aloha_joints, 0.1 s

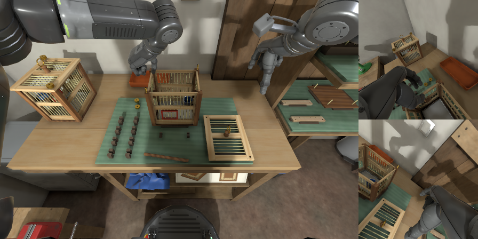R joints 137 55 -121 118 -97 67 -117, 461 -232 1123, 0 0 -100, 100 0 0, 71, tips 15 -12 123, 15 106 124, 7 43 75, -10 40 66, -21 39 60. L joints 117 13 -115 82 85 -95 151, 568 114 1073, 30 -10 -95, -14 -99 6, 20, tips 15 -30 124, 23 -65 125, 6 -64 125, -10 -40 66, -21 -39 59. Torso joints 312. Base. Head 0 50. Camera 83 -1 1396, 62 0 -79, 0 -100 0
[2.040, 0.230, -2.010, 1.425, 1.485, -1.659, 2.630, 0.21, 0.015, -0.030, 0.124, 0.023, -0.065, 0.125, 0.006, -0.064, 0.125, -0.010, -0.040, 0.066, -0.021, -0.039, 0.059, 2.398, 0.967, -2.109, 2.059, -1.696, 1.165, -2.042, 0.74, 0.015, -0.012, 0.123, 0.015, 0.106, 0.124, 0.007, 0.043, 0.075, -0.010, 0.040, 0.066, -0.021, 0.039, 0.060, 0.312, 0.000, 0.000, 0.000, 0.001, 0.874]

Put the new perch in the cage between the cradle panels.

[2.062, 0.282, -2.014, 1.501, 1.458, -1.637, 2.575, 0.20, 0.015, -0.030, 0.125, 0.023, -0.064, 0.125, 0.006, -0.064, 0.125, -0.010, -0.040, 0.067, -0.021, -0.039, 0.059, 2.366, 0.921, -2.112, 2.122, -1.757, 1.165, -1.913, 0.54, 0.015, 0.002, 0.124, 0.014, 0.090, 0.125, 0.006, 0.044, 0.075, -0.010, 0.040, 0.066, -0.022, 0.039, 0.060, 0.312, 0.000, 0.000, 0.000, 0.002, 0.874]
